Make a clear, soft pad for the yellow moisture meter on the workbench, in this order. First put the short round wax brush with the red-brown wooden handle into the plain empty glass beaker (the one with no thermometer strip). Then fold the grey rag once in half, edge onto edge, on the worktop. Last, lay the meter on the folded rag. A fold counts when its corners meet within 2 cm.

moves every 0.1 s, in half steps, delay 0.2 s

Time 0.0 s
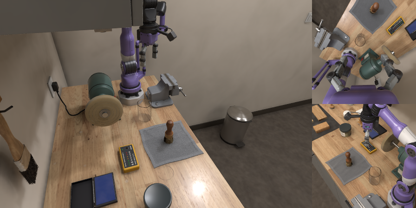C536 R493575417500600500456500410082

hold
R504506495500502500500
R510518488500506500500
R519536477500514500500
R528554463500522500500
R535564455500526500500
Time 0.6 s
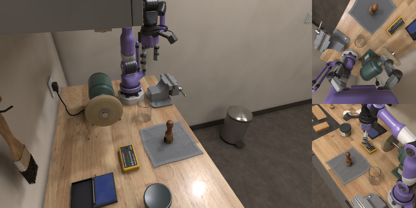C536 R495577415500600500453500412082

R540570450500528500500
R541572449499528498500
R541572449499528498500
R540572448499530498500
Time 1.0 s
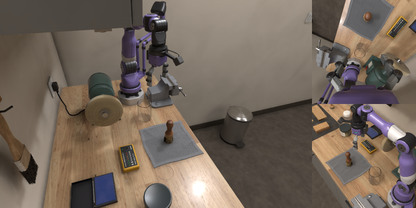C536 R503592405500600500436500423082

R540574448497530499500
R537568454498526501500
R533558460499522498500
R525542469499516498500
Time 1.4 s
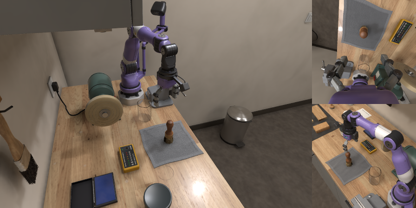C536 R512608394499600500421500439082

R515524481497510499500
R506510490497506499500
hold
hold
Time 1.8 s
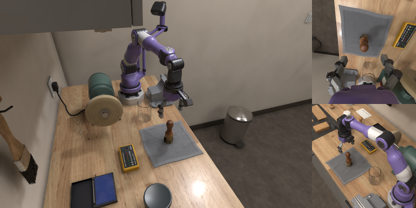C536 R516616388500600500415500448082

R500502500500500500486
R500516500
R501530502500500500473
R503540501
R500544500500500500470
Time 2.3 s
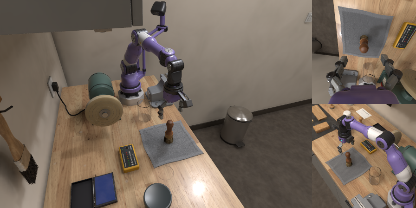C536 R516618388500600500414500449082

R500540500
R500528500
R500514500
R500504500
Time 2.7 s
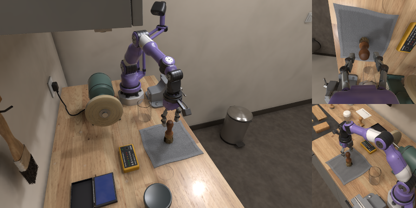C536 R516627388500600500414500448050

hold
R500500500500500500460
R500500500500500500460
R500500500500500500460
hold
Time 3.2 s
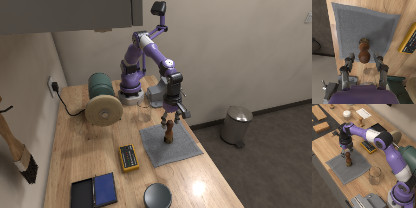C536 R516629388500600500414500448050

R500500500500500500460
R500500500500500500490
R500500500500500500490
R500500500500500500490
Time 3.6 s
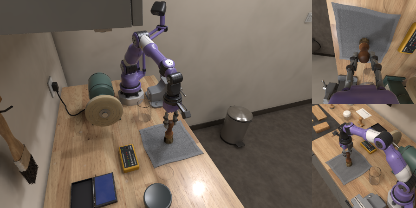C536 R516628388500600500414500448028

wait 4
R498476501
R496448505
R485428519
R474418533
R467418544
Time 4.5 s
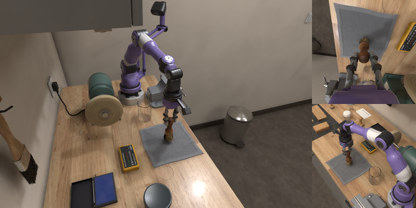C536 R516623388500600500414500448028

R462426553503502501500
R454446564503508501500
R445466573501512502500
R442484579501512502500
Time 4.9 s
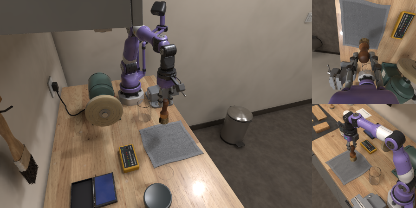C536 R509605398500600500414500449028

R441496582503514501500
R440500580503516501500
R445500573501514502500
R459500555501510502500
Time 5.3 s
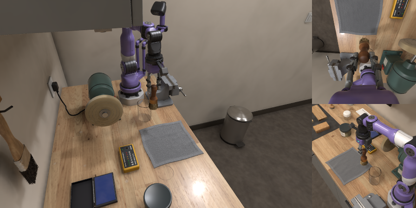C536 R497601415501600499409500458028

R474500536503508501500
R487500518
hold
hold
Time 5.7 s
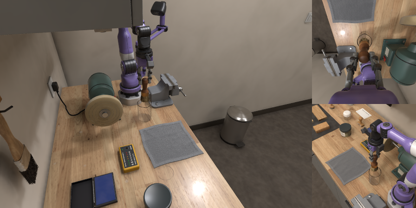C536 R488601427500600499406500466028

hold
R501522502
R501546502
R500566500
